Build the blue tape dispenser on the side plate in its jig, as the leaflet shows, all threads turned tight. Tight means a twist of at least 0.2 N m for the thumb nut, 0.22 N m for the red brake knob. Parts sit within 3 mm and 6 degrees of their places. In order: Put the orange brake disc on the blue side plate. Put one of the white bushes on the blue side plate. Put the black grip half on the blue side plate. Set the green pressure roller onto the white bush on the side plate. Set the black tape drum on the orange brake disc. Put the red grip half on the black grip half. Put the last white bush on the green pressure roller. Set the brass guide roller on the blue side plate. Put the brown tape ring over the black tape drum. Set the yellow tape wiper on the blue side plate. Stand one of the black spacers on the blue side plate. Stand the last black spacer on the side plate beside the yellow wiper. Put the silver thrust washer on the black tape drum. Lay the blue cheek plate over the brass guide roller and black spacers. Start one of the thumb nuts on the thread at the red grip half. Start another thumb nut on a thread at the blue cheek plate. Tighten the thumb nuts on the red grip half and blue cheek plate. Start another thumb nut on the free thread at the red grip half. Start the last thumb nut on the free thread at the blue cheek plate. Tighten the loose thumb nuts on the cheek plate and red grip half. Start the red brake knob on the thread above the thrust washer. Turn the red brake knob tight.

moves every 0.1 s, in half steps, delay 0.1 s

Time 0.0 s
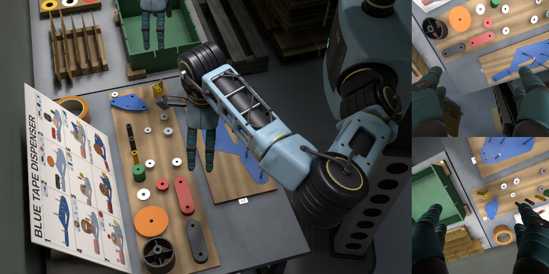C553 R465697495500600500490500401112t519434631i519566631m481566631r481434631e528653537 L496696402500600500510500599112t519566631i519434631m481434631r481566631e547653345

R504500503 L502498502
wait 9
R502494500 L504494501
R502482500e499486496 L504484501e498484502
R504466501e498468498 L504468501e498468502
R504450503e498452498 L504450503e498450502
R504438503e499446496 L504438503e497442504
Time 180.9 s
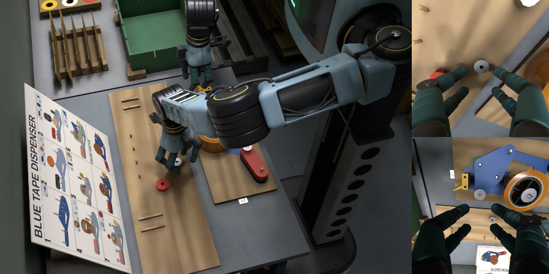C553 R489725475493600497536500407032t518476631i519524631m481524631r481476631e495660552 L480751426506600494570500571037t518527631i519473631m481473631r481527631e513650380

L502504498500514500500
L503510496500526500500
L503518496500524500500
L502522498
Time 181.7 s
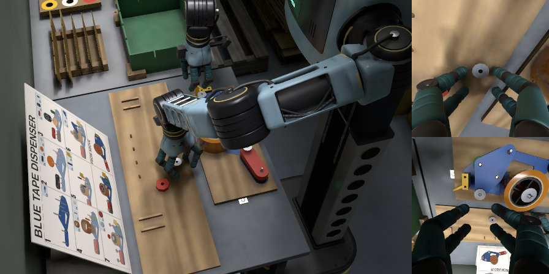C553 R489725475493600497536500407032t518476631i519524631m481524631r481476631e495660552 L480756426505600493579500562037t518527631i519473631m481473631r481527631e513653381

hold
hold
Lt500487500i500511500m500512500r500488500
hold
Lt500488500i500511501m500512500r500488500
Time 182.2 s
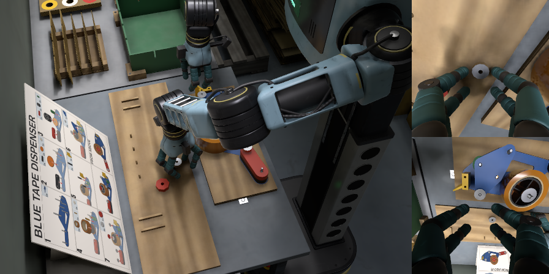C553 R489725475493600497536500407032t518476631i519524631m481524631r481476631e495660552 L480756426505600493578500562027t518520632i519477631m481478631r481522631e513653381

Lt500499500i500503501m500506500r500495500
Lt500497499i500502499r500497500
Lt500491497i500511496m500508497r500492497
Lt500485494i500521491m500516492r500483492
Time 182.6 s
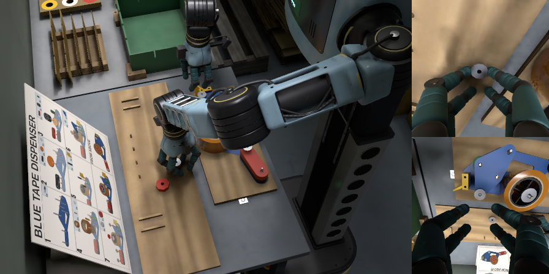C553 R489725475493600497536500407032t518476631i519524631m481524631r481476631e495660552 L480756426505600493578500562021t518517632i519480632m481486631r481514631e513653381

Lt500482492i500527488m500521489r500479489
hold
Lt500482493i500528488
Li500527488
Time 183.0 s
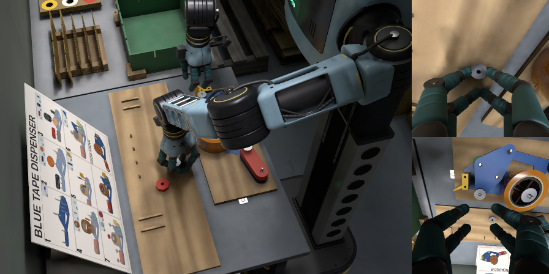C553 R489725475493600497536500407032t518476631i519524631m481524631r481476631e495660552 L480756426505600493578500562018t518514631i519480632m481494627r481505627e513653381

Lt500483493
hold
hold
R500502498500474502500t500497500i500503500m500503500r500497500 L502490498
R499506496500446500500 L504480499500494500500
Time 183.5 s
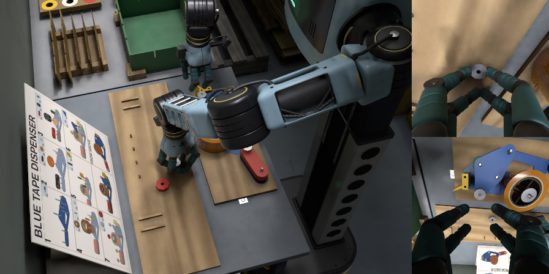C553 R489725475493600497537500407032t518476631i519524631m481524631r481476631e495660552 L480756426505600493578500562018t518514631i519480632m481494627r481505627e513653381

R495512491500426500500m500503500 L511472498500462500500
R492516489502422500500 L521470497500424500500
R490520486500420502500r500499500 L532472493500396500500
R488520484500418502500 L542474491500386500500
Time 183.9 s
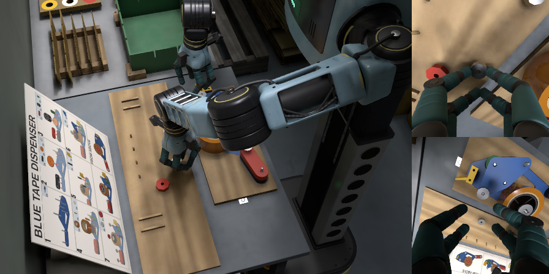C553 R488727474495600494572500430038t518473631i519527631m481527631r481474631e495659552 L482751425507600495558500581018t518514631i519480632m481494627r481505627e513650379

R489522482500418500500 L550474490502384500500e511474459
R487524482500418500500 L554474490502382500500e516476454
R485524481500418500500e481494477 L556476489500382500500e517476454
R485526481500416502500 L558476489500382498500e522482453
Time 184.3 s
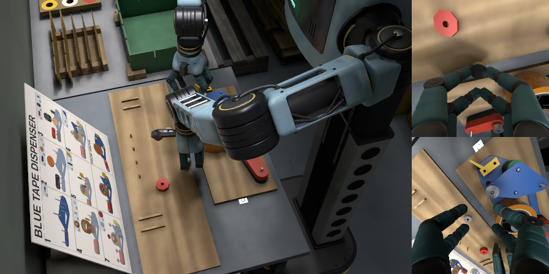C553 R485732470498600492596500473038t518473631i519527631m481527631r481473631e493659549 L490747424507600501492500600018t518514631i519480632m481494627r481505627e515646371

R485526481500416502500 L560476489500382498500e523486455
R487526482500416500500 L562478490500380498500e528490452
R487526482500418500500 L562480490500380498500e530492452
R487524482500418500500 L562480490500380498500
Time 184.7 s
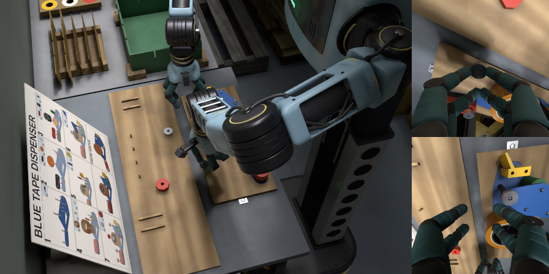C553 R483737467502600492597500524038t518473631i519527631m481527631r481473631e490659545 L500743422505600506429499570018t518514631i519480632m481494627r481505627e519643362

R485526481500418502500 L562482490502382498500
R485526481500416502500 L564482492500382498500
R485526481500416502500 L562484492500382500500
R487524482500416500500 L562484492500380500500
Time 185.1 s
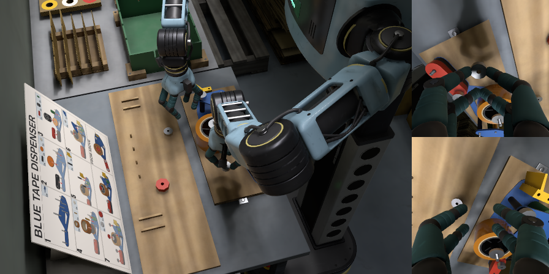C553 R480741464506600494574500567038t518473631i519527631m481527631r481473631e487659539 L511740420500600509400499506018t518514631i519480632m481494627r481505627e526643354

R487524482500418500500 L560486491500380500500e544532467
R486524484500418500500 L558488493502382498500e541532474
R486524484500418500500 L554492492502382498500
R486522484500420500500 L550494494500382498500
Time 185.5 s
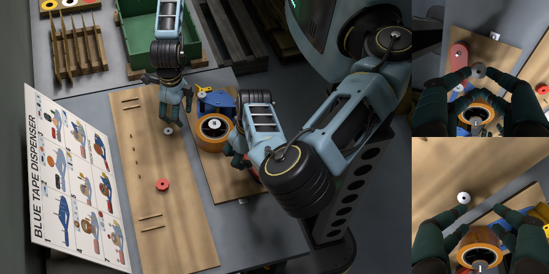C553 R477746461508600498532499595038t518473631i519527631m481527631r481473631e485660532 L521737419494600507421500439018t518514631i519480632m481494627r481505627e534649347

R488520486500422502500 L543500495500382500500e549562488
R490518486498422502500 L533508497500388500500e558576493
R491516491498422500500 L521520497500422500500e549566498
R495512493500426500500 L511528498500460500500
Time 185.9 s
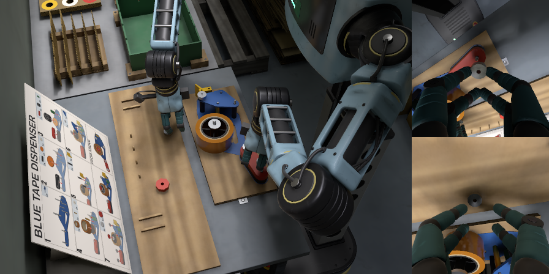C553 R475750458508600502485499599038t518473631i519527631m481527631r481473631e484661525 L528738418491600502478500402018t518514631i519480632m481494627r481505627e542659344

R497506495500448500500 L504524501
hold
L502502502500500500500
Li500528487
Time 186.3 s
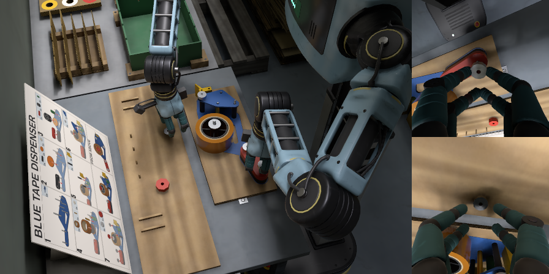C553 R474751457508600504457500590038t518473631i519527631m481527631r481473631e483661522 L528741417491600501488500401018t518514631i519480632m481494627r481505627e546665345

hold
hold
hold
R502500502 L502500500
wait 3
R504504503500504500500 L504502503
R504510503500508500500 L503506505
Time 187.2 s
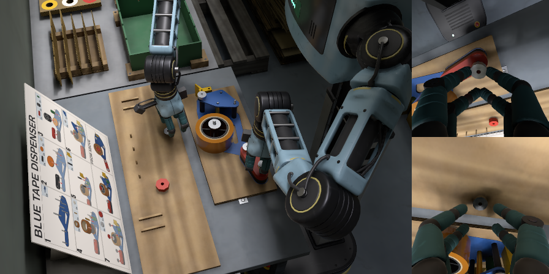C553 R474751458508600504457500590038t518473631i519527631m481527631r481473631e483661522 L528741417491600501488500401018t518514631i519480632m481494627r481505627e546665345

R504518503 L501508504
R504522501 L501508504
R502520500 L502506502
R502514500 L502506500
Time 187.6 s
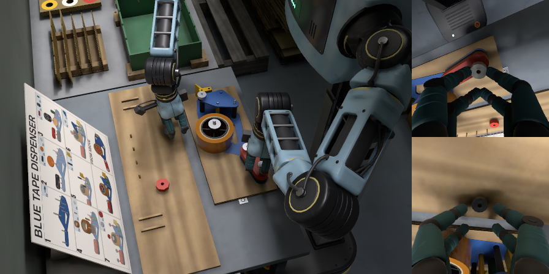C553 R474754458508600504461500592038t518473631i519527631m481527631r481473631e484662522 L528742418491600501488500401018t518514631i519480632m481494627r481505627e546665345

L502508500
L502508500
hold
hold
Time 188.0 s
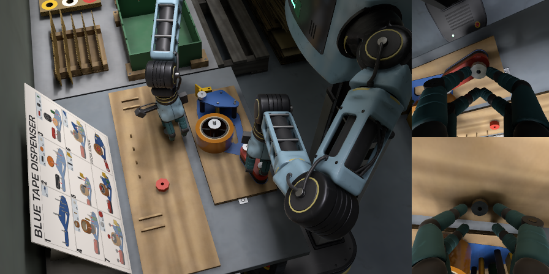C553 R474756458508600504460500592038t518473631i519527631m481527631r481473631e484663521 L528744418491600501488500401018t518514631i519480632m481494627r481505627e546666346

hold
Rt500506500i500494500m500494500r500505500
Rt500512500i500488500m500488500r500512500
Rt500512500i500488500m500488500
Ri500489500m500489500r500511500
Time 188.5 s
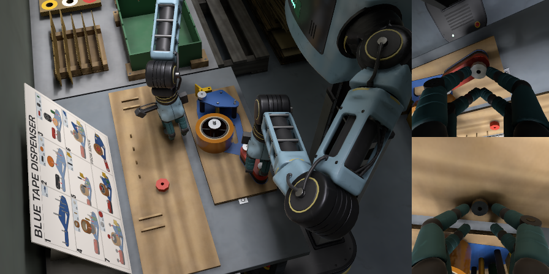C553 R474756458508600504460500592028t518479631i519522631m481522631r481477631e484663521 L528744418491600501488500401018t518514631i519480632m481494627r481505627e546666346

Rt500503498i500494497m500495498r500504498
Rt500509495i500484493m500489494r500511495
Rt500515493i500476488m500482490r500517491
Rm500485492
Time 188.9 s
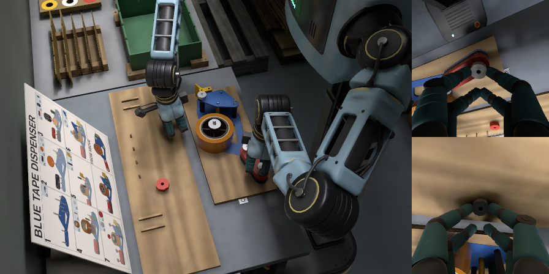C553 R474756458508600504460500592020t518482631i519518631m481511629r481488629e484663521 L528744418491600501488500401018t518514631i519480632m481494627r481505627e546666346

Rt500516494i500476489m500489494r500512494
Rm500490495r500511495
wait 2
R502490500
R504478501500496500500
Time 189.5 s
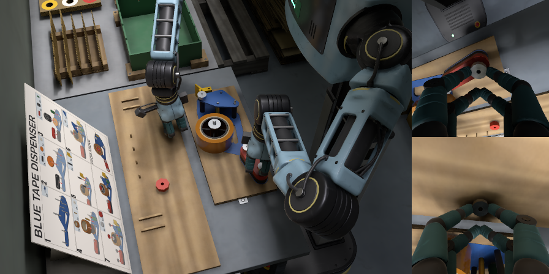C553 R474756458508600504460500592018t518483630i519518631m481505626r481494627e484663521 L528744418491600501488500401018t518514631i519480632m481494627r481505627e546666346

R510458504500472500500
R519444507500442500500
R532438513500416500500e486454514
R546440517500402500500 L502500500t500484494
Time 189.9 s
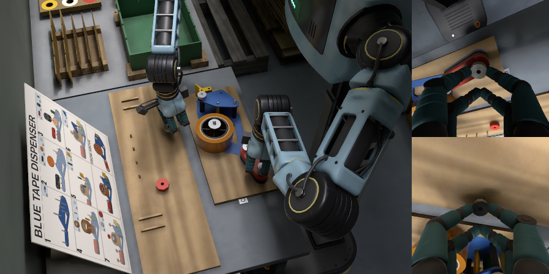C553 R475750458507600505447500585018t518483630i519518631m481505626r481494627e483660523 L528744418491600501488500401018t518514631i519480632m481494627r481505627e546666346

R557446521502394500500
R563452522502390500500
R567458523502388498500
R569464525502388498500
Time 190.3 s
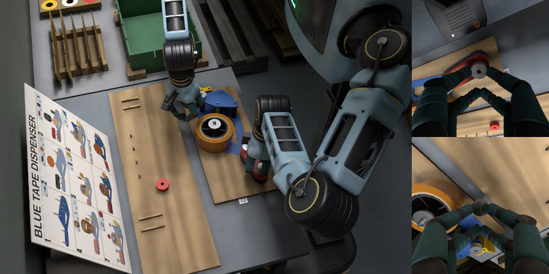C553 R484740461502600508408499539018t518483630i519518631m481505626r481494627e481652526 L528744418491600501488500401018t518515632i519481631m481494627r481505627e546666346

R571468526502388498500
R571470526502388498500
R569474525502388498500
R567478525502388498500
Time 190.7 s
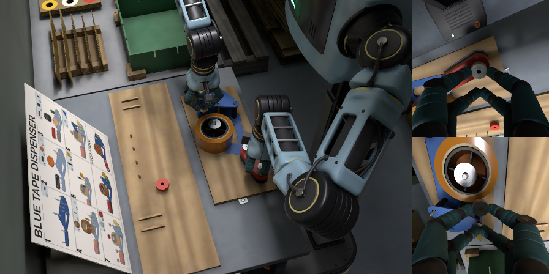C553 R496734465496600508404499472018t518483630i519518631m481505626r481494627e480647528 L528744418491600501488500401018t518515632i519481631m481494627r481505627e546666346

R565484525502388498500e493466491
R563488524502388498500
R553496521502390498500
R544506517502398498500
